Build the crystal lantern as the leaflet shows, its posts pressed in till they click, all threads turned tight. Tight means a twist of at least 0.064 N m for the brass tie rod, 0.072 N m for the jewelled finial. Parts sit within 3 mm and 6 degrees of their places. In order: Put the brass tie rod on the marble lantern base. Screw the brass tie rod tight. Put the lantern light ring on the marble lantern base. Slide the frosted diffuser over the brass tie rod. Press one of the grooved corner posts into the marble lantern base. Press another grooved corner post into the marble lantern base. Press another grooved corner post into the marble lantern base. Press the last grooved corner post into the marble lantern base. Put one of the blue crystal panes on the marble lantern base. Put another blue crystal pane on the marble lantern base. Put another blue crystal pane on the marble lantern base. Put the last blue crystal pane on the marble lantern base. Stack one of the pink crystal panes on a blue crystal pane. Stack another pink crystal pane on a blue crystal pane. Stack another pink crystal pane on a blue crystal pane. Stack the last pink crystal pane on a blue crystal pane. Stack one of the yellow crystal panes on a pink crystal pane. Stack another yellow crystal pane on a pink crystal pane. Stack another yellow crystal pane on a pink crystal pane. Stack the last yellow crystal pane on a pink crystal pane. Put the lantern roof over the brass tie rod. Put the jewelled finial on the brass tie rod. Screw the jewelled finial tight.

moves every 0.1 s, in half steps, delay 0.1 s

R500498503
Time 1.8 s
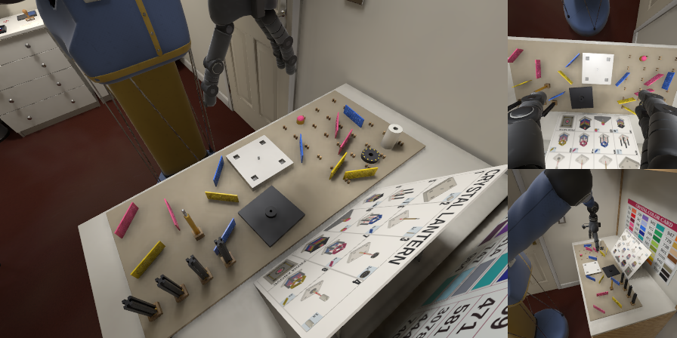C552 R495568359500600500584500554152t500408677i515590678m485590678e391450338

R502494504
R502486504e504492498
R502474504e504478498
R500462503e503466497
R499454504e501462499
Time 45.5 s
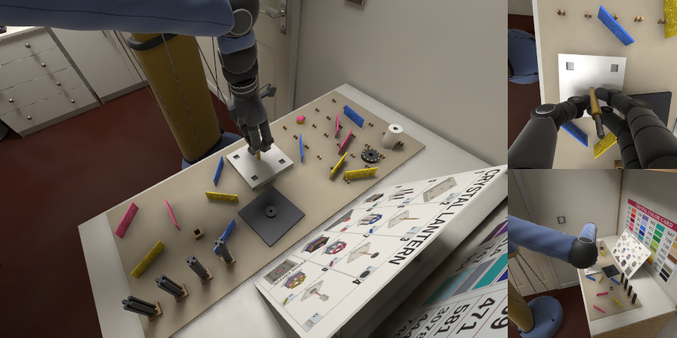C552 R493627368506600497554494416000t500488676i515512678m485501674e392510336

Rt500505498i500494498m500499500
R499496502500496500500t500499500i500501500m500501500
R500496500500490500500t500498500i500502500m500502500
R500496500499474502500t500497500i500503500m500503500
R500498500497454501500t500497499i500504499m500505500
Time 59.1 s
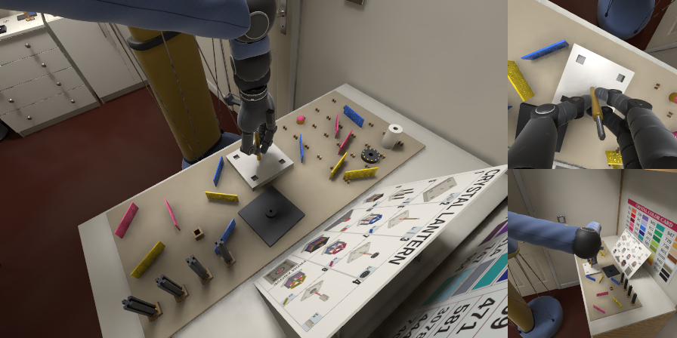C552 R496627367501600506565495575000t500489675i515513679m485500673e398503335

R494494500498596499500
R494494500498584499500
R496496500500574500500e485504500
R495496502500568500500
R497494503498568499500
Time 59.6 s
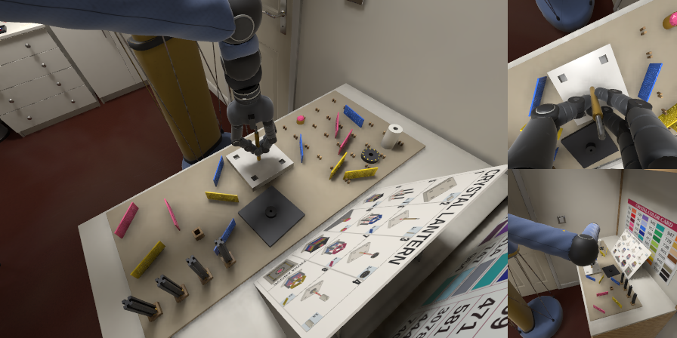C552 R494627367505600503600495504000t500489675i515512678m485500673e393506335

R497496503498566499500
R497496503500566500500
R496496505500568500500
R496496505500568500500e502502501
R498496506500568500500
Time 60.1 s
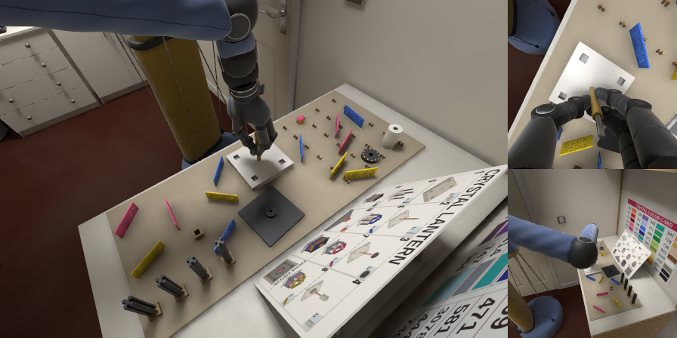C552 R493627367506600500584494446000t500489675i515512678m485500673e391509336

R499496504497566501500
R497496501497544501500
hold
hold
hold
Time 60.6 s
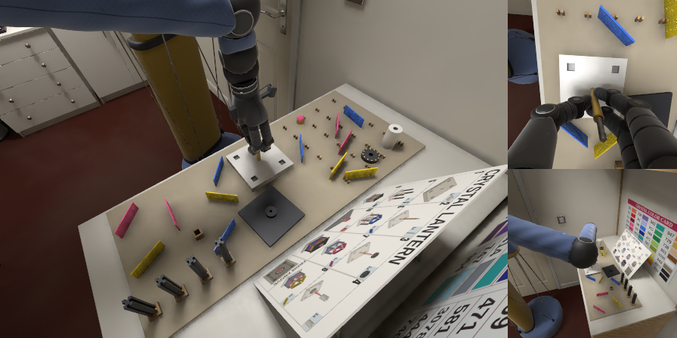C552 R493627368506600497554494416000t500489675i515511678m485500673e392510336

Rt500513494i500487494m500496498
Rt500497503i500504502m500513505
Rt500464511i500526507m500540512
Rt500433506i500557506m500568510
R499498504500500500500t500429498i500565501m500569503
Ri500553494m500552494
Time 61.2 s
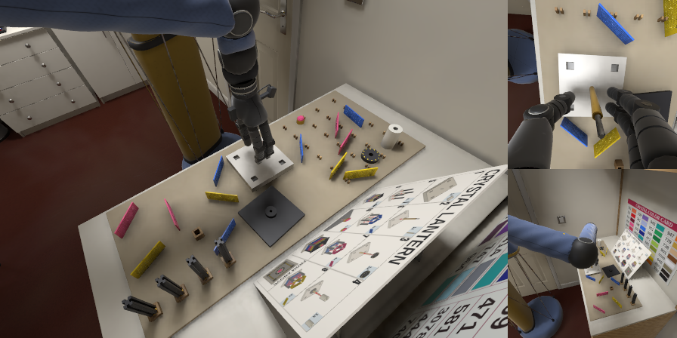C552 R493627368505600496553494416084t500442685i515548686m485549686e392510336

R500496504t500478493i500531492m500530492
hold
Rt500496498
R499492504
R499480504500496500500
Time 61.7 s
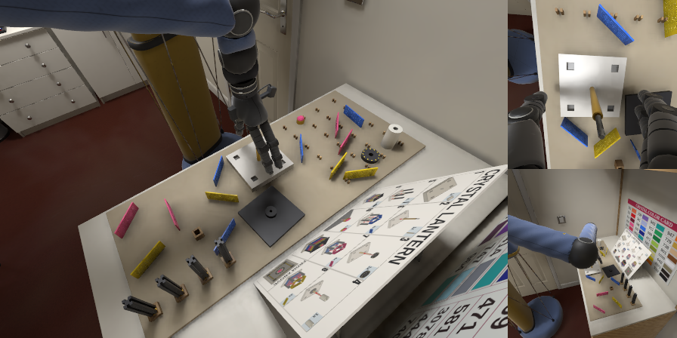C552 R493627368506600496553494416152t500409677i515590678m485590678e392510336

R503458503498488499500
R509430504496476500500
R518414503493460501500t500508500i500492500m500493500e511458494
R531414504491440501500t500513501i500488500m500488500e524452494
R541426506488428502500t500512500i500489500
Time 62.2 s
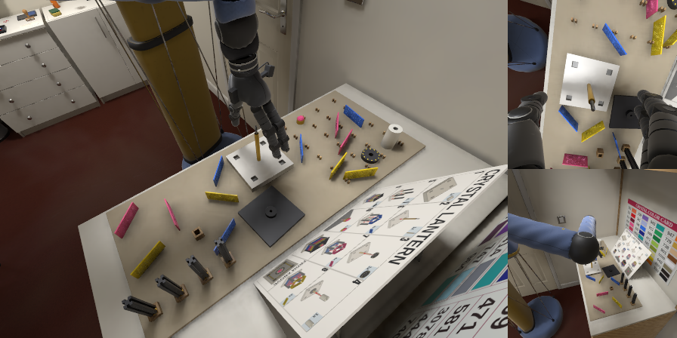C552 R495612368507600494571491431151t500412677i515585679m485586679e393504335

R543446504488424504500t500509499i500490499m500490499
R546462503486422503500t500507499i500490499m500490499
R548476504486422503500t500506500i500489500m500489500
R548486504483424504500t500506500i500488500m500488500e540486501
R548492504483424504500t500507500i500488500m500488500
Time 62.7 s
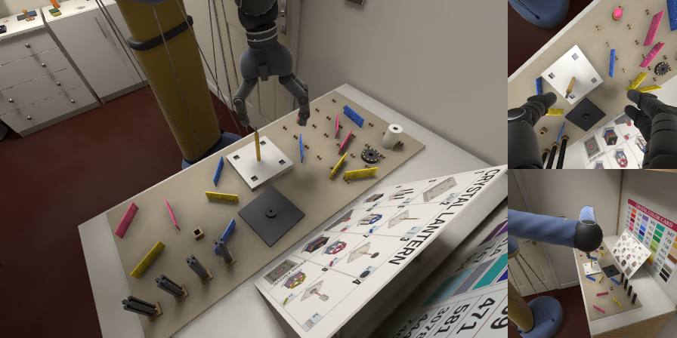C552 R508601368510599489599489495119t500427677i515568678m485568678e403497334

R550496505483424506500t500508500i500489500m500488500
R549500507481424505500t500508500i500488500m500488500
R547502506480426507500t500508500i500488500m500488500
R547504506480426507500t500509500i500488496m500488496e540498507
R548506504479426509500t500509500i500488490m500488490e544494509
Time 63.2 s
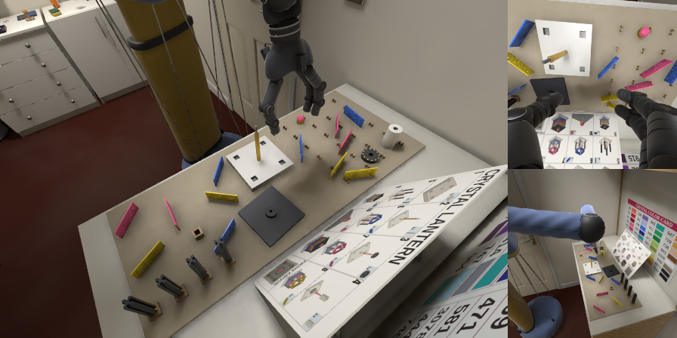C552 R521602368514597482579500561089t500438677i515550678m485550678e415495336

R548506504478426511500t500510500i500494494m500494494e544496509
R547508506478424511500t500509500i500496493m500496493e541498510
R548508504478426511500t500512492e538494509
R548510504478426513500t500510492i500500499m500500499
R546510503477428514500t500505501i500496498m500496498
